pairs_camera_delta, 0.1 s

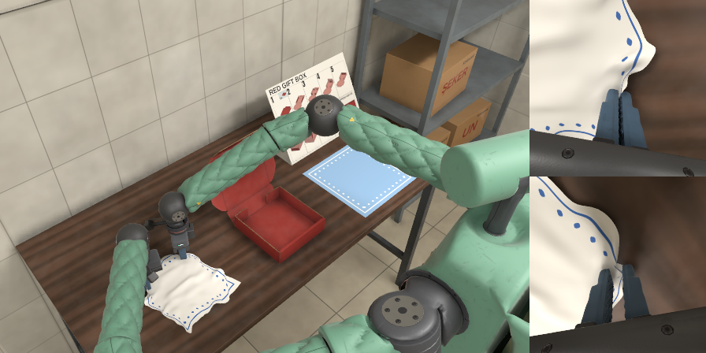R -257 240 1516, 1 74 68, -23 -66 72, 13. L -350 322 1427, 0 74 67, -91 28 -31, 2. Base. Camera 1214, 0 -74 -68

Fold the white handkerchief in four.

R: position x=+0 y=+1 z=+3 rotation rx=-0.1 ry=+0.0 rz=+0.0 grip=+9 | L: position x=+0 y=+1 z=+1 rotation rx=-0.1 ry=+0.1 rz=-0.1 grip=-2 | base forward=+0 left=+0 turn_left=+0.0
